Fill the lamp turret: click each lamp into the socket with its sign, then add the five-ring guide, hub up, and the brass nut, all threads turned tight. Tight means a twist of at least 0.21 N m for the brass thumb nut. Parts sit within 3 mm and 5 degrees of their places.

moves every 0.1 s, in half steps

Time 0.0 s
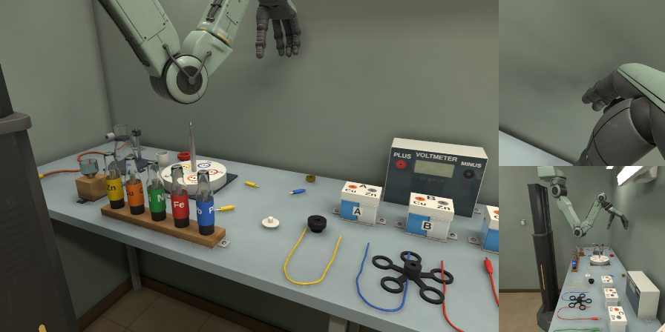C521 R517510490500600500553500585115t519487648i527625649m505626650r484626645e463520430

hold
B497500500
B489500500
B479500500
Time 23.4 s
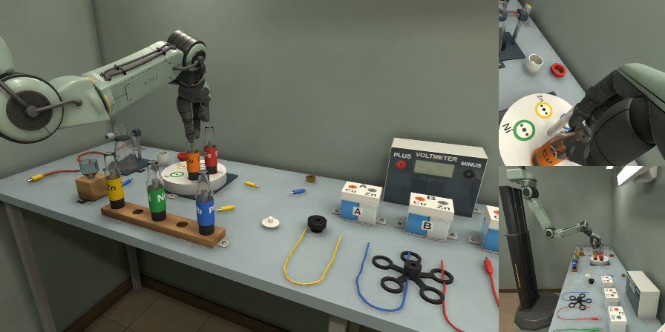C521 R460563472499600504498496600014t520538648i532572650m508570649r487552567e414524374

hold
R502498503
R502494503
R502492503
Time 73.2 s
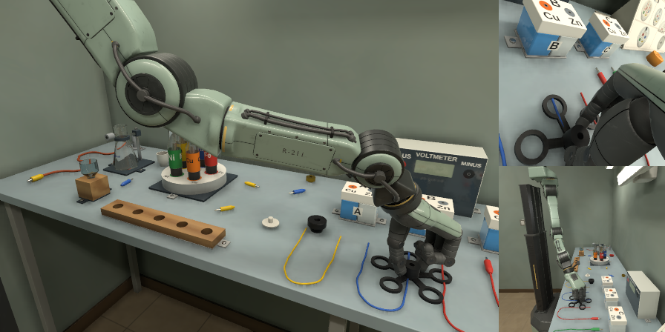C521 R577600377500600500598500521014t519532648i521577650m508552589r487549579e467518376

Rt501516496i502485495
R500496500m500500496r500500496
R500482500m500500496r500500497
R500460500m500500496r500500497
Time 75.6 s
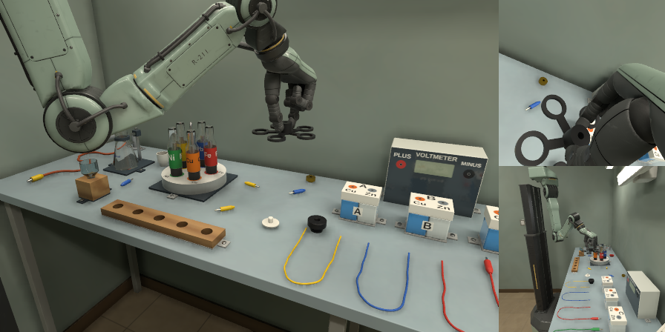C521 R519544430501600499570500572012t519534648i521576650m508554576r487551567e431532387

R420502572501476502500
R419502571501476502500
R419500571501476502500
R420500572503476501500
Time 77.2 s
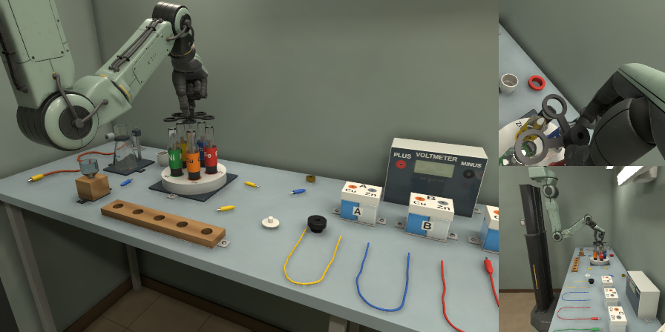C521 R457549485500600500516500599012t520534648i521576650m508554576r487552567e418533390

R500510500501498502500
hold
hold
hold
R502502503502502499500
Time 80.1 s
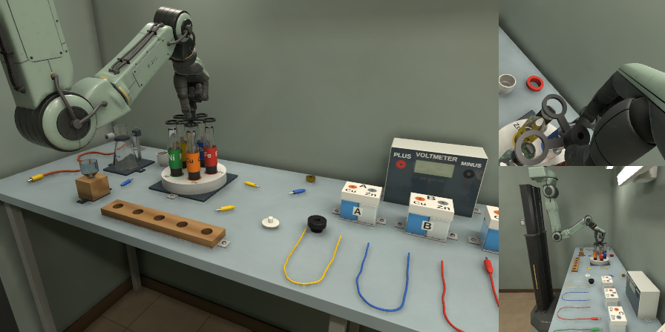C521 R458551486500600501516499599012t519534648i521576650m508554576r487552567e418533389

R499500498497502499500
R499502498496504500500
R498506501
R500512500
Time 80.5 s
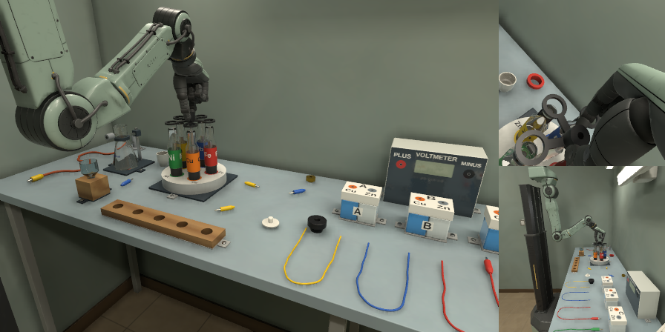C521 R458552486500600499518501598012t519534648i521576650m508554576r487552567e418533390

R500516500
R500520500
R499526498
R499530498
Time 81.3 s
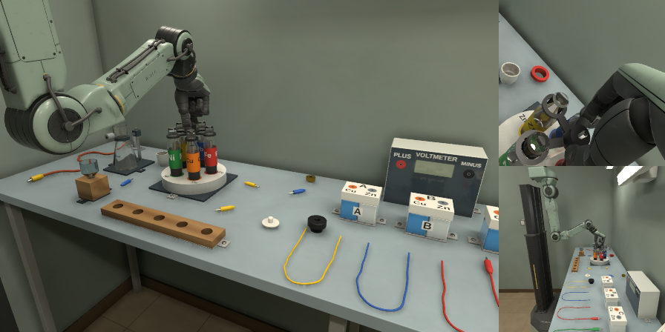C521 R458561486500600499518501598012t519534648i521576650m508554576r487552567e416533386

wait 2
Rt501511497i502489497
Rt500504499i500496499
Rt500499500i500501500
hold
Rt500499500i500501500
hold
Rt500497500i499503500
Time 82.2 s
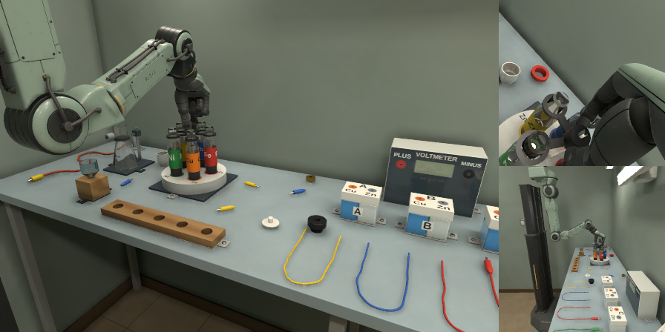C521 R458561486500600499518501598015t519532648i521578650m508554576r487552567e416533386

Rt500493500i499508500m500499504r500499503
Rt501491500i499512500m500498508r500497507
Rt500494500i499508500m500498509r500497508
Ri500503500m500500507r500498508
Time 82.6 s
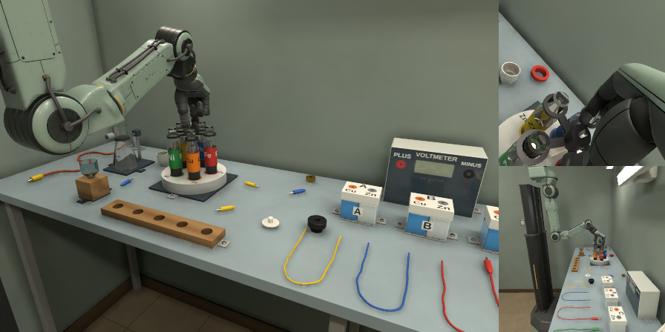C521 R458561486500600499518501598027t519523648i519589650m508552584r487549574e416533386

Rm500501506r500499506
Rr500500504
hold
hold
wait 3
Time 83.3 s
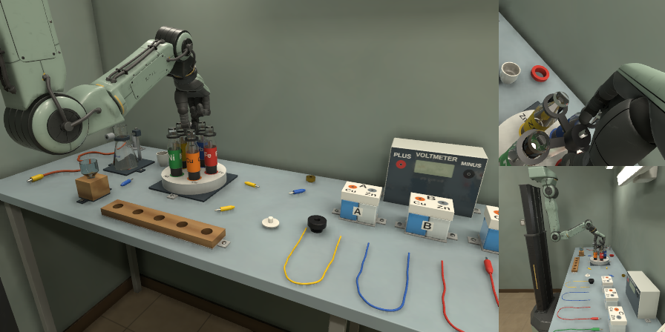C521 R458561486500600499518501598028t519523648i520589650m508553589r487548579e416533386

R500496500
R500474500
R503448501500502500500
R526440501500514500500
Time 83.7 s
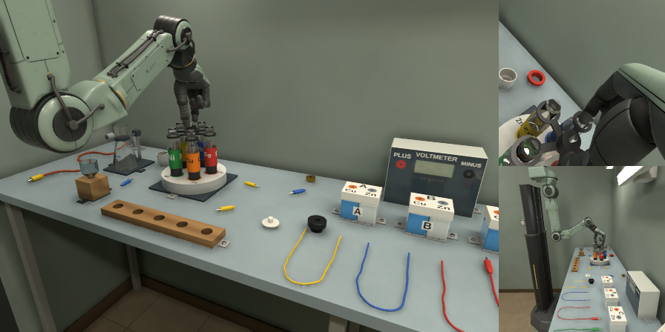C521 R459554486500600500520500598028t519523648i520589650m508553589r487549579e417533388

R554446501501524502500
R567468500501530502500
R573488499501534502500
R574498501503536501500
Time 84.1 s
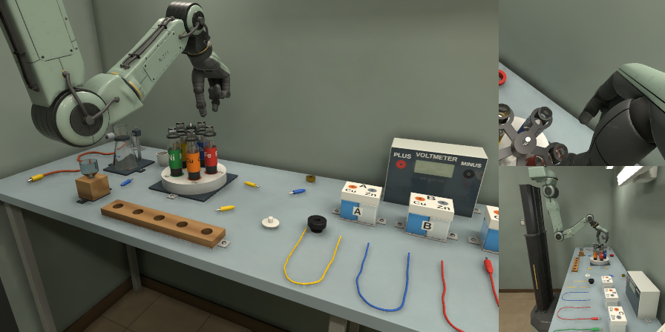C521 R474548486499600501543500590028t519523648i520589650m508553589r487549579e422532394

R574502501503536501500
R574502501502534499500
R573502499502534499500
R573502499503536501500
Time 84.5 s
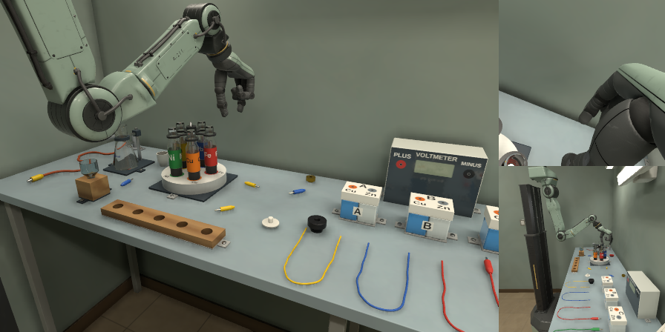C521 R491548485498600503566499575028t519523648i520589650m508553589r487549579e426531398

R573502502503536501500
R573502502502536499500
R572502500502536499500
R573504499503534501500
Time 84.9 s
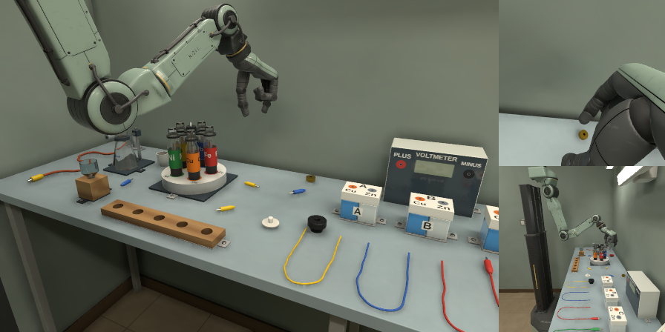C521 R505548485498600505582499557028t519523648i520589650m508553589r487549579e433529404

R574506501503534501500
R574510501502536499500
R574514501502536499500
R573522502503536501500
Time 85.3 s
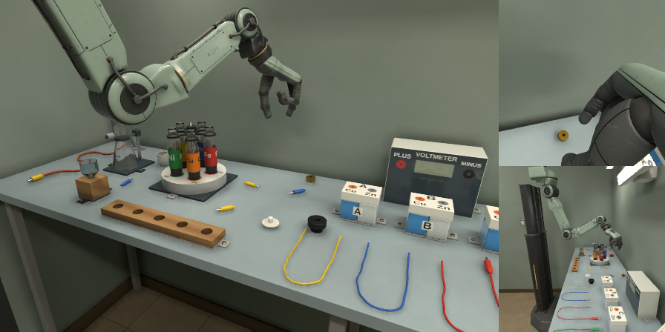C521 R524551485498600508596499529028t519523648i520589650m508553589r487549579e440526410

R573530502503534501500
R572544500502534499500
R572558500502534499500
R561576501502530499500
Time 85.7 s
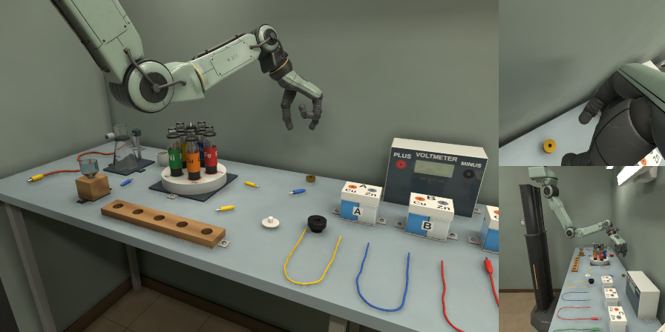C521 R540562485499600510600500503028t519523648i520589650m508553589r487549579e448522415

R549588501502524499500
R534596499502518499500
R521598500501512497500
R507584500
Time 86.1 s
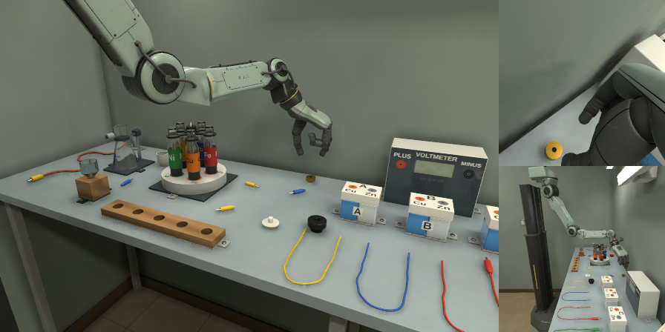C521 R547580485500599510600501492028t519523648i520589650m508553589r487549579e453518419

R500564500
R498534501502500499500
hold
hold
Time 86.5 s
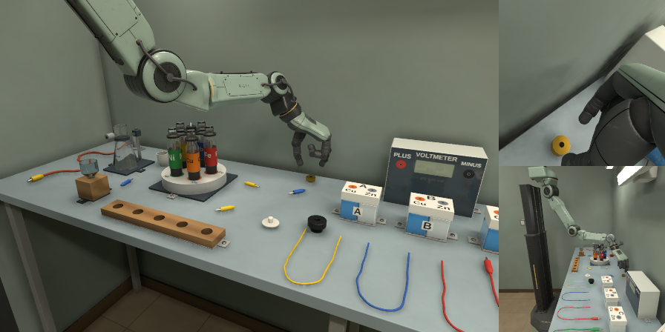C521 R547589485501599511600500491028t519523648i520589650m508553589r487549579e454518420

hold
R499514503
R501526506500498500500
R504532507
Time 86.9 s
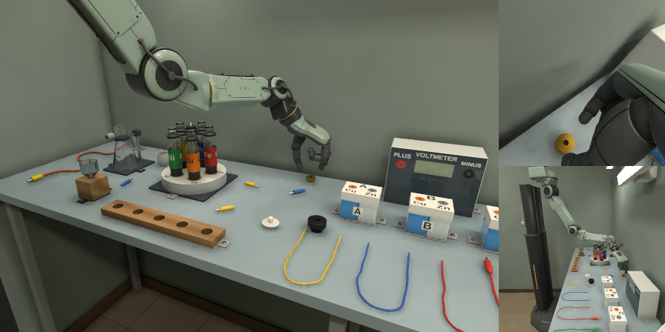C521 R548593486501599511600500492028t519523648i520589650m508553589r487549579e455517420

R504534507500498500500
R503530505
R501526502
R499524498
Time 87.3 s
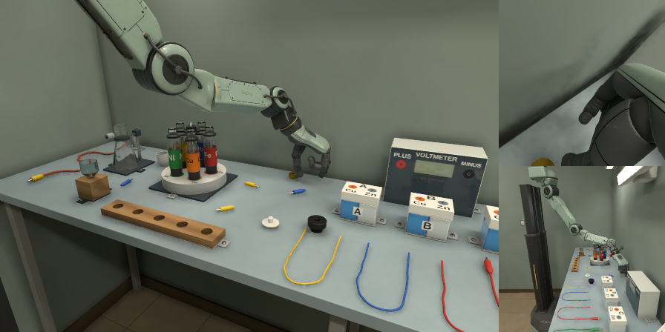C521 R548600487500599511600500493028t519523648i520589650m508553589r487549579e457515423

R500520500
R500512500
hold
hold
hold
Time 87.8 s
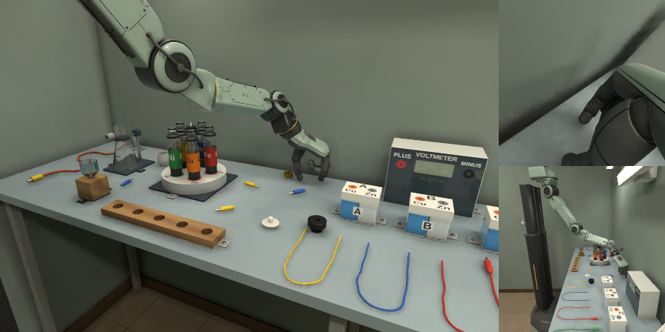C521 R548602487501599511600500493028t519523648i520589650m508553589r487549579e458514424

R498476501
R493454504
R468454516500502500500
R440466528500504500500
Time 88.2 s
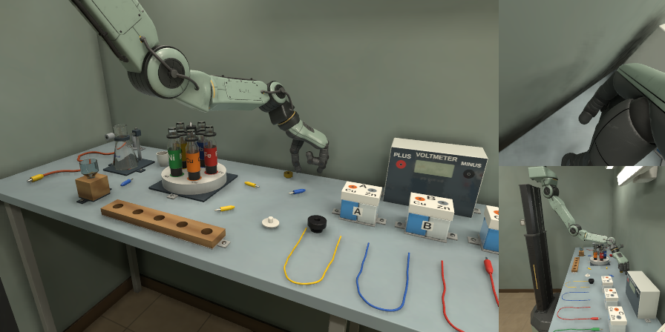C521 R545594488501599511600500492028t519523648i520589650m508553589r487549580e454517422

R428490535
R432514535498504501500
R458528522
R484536509500500500500
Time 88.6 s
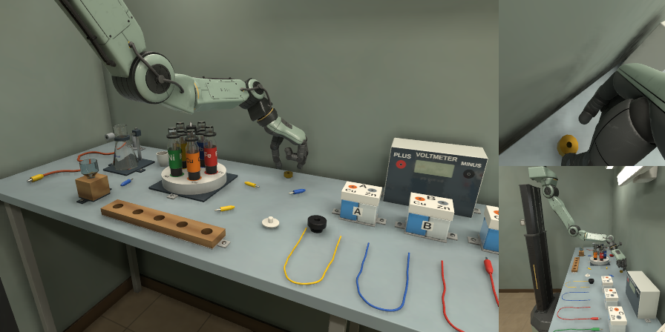C521 R532595495501599511599500489028t519523648i520589650m508553589r487549580e447519423

R498536501
R499530498
R500516500
hold
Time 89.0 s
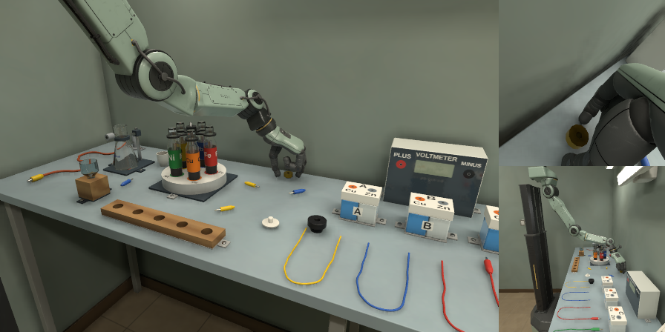C521 R531602495501599511599500489028t519523648i520589650m508553589r487549580e448518425

hold
hold
Rt501503500i500497500
Rt500505500i500496500
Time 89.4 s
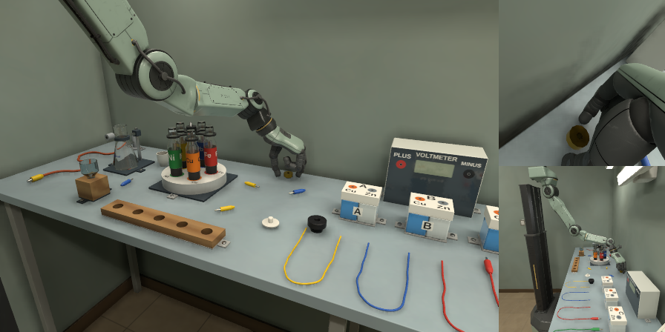C521 R532602495501599511599500489028t519523648i520588650m508553589r487549579e448518425

Ri500496500
Rt500504500i500496500
Rt500503500i500496500
Rt500503500i500496500
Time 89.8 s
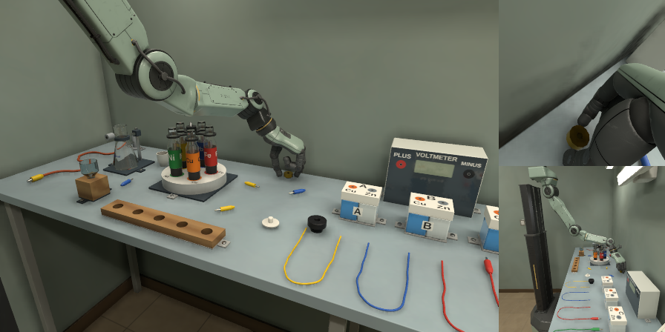C521 R531602495501599511599500489020t519529648i520583650m508553589r487549580e448518425

Rt500503500i500496500
Rt500503500i501496500
Rt500504500i501496500
Rt500504500i501495500
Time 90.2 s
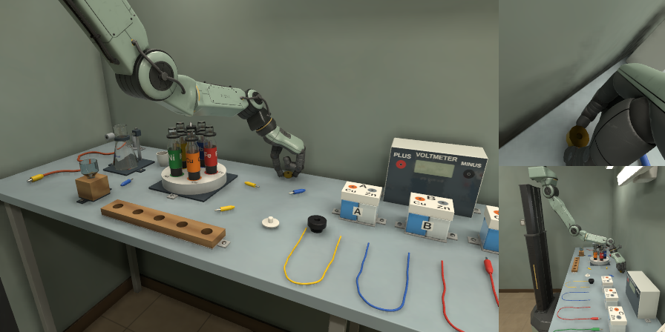C521 R531602495501599511599500489015t520532648i521579650m508553589r487549580e448518425

Rt500501500i499500500
Rt500504499i500495499r500500499
Rt501510497i501490497m500500496r500500497
Rt501515496i502485496r500500496
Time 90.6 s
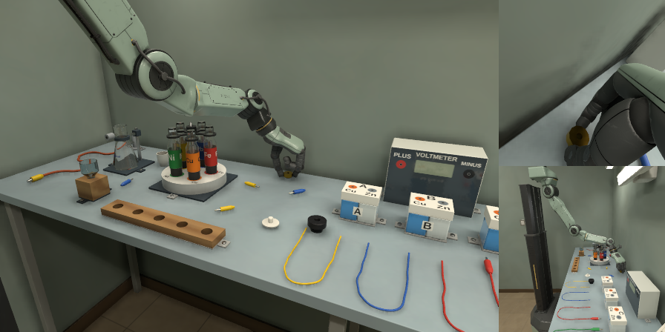C521 R531602495501599511599500489013t519533648i521578650m508553588r487549578e448518425

R500492500
R500476500t502514497i502486496m500500496r500500497
R500456500r500500497
R497434499m500500496r500500497
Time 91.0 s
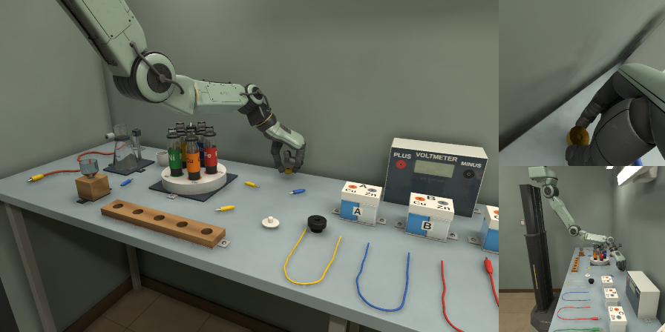C521 R532597495502599511599500489011t519534648i521577650m508553583r487549574e447519423

R495418499500496500500m500500496r500501497
R490406499500490500500r500501497
R485400497498486501500m500500496r500501497
R477400497498480501500
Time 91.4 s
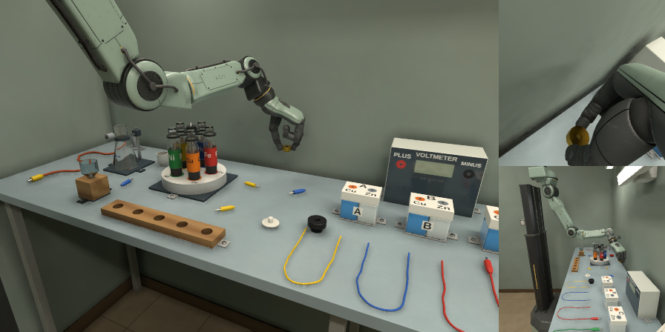C521 R529576495501599511600499496011t519534648i521577650m508553579r487550570e443522419

R469408495501472502500m500501497r500501498
R464418493501468502500
R459432494498466501500
R460446495498464501500r500501499
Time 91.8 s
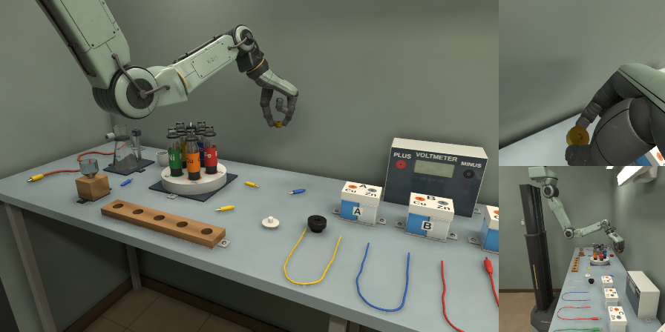C521 R522560494499599511599499515012t519534648i521577650m508554576r487551569e440525414

R460458495498464501500
R460466495501464502500
R459474494501464502500
R459478494500464500500
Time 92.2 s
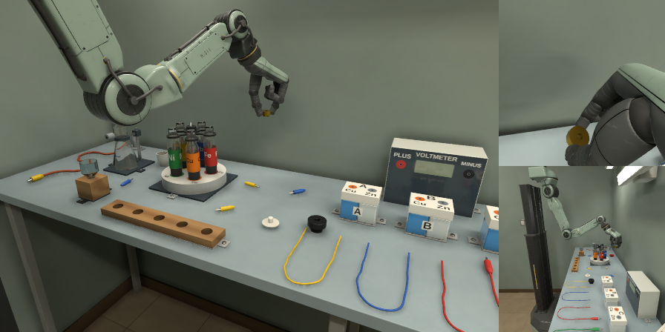C521 R512550493496599510589499545012t519534648i521577650m508554576r487551568e437527409

R459482494498464501500
R460486495499464503500
R460490495501464502500
R460494495501466502500
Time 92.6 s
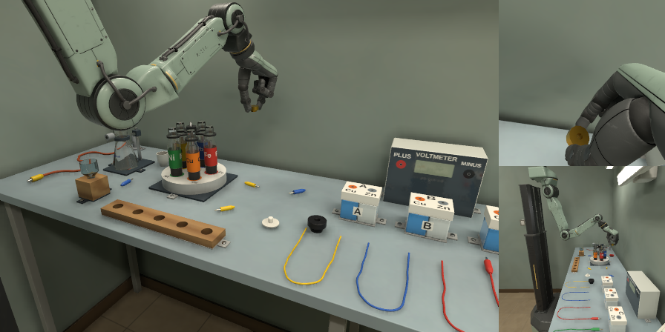C521 R503547491493599508573499568012t519534648i521577650m508554576r487551568e435528406

R459496494501466502500
R459496494498464501500
R460498495498464501500
R460500495501466502500
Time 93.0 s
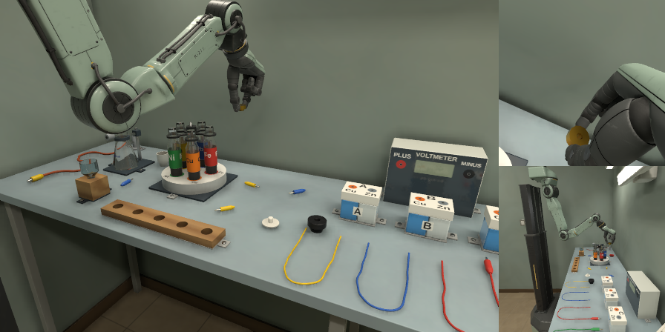C521 R493546490491599506552500585012t519534648i521577650m508554576r487551568e434529404

R460500495501466502500
R459500494501464502500t504514496
R459500494498464501500
R460500495498466501500
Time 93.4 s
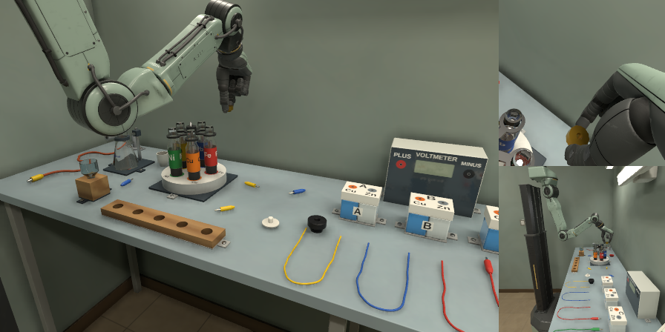C521 R484546489490599503527500596012t520534648i521577650m508554576r487551568e433530402

R461498497501466502500
R460500495501466502500
R459500494498466501500
R458500495498464501500
